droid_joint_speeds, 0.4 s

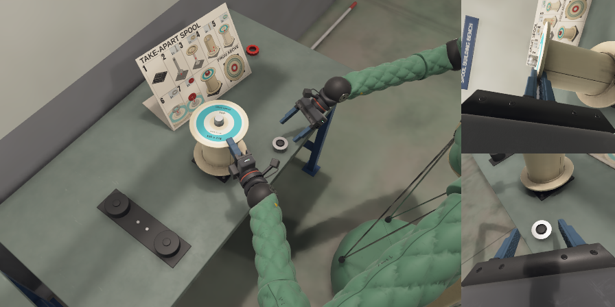R joints 16 32 -52 113 -145 43 -4, 611 44 84, 41 69 -60, 86 -52 0, 78. L joints 42 65 -84 112 -83 -35 -127, 712 272 206, 85 -52 1, 1 -1 -100, 7. Torso joints 871. Camera 326 867 1258, 29 -45 -84, -84 -54 -1

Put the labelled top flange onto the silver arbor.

[0.00, 0.00, 0.00, 0.00, 0.00, 0.00, 0.00, 0.29, 0.00, 0.00, 0.00, 0.01, 0.06, 0.02, -0.06, 0.76, 0.000]
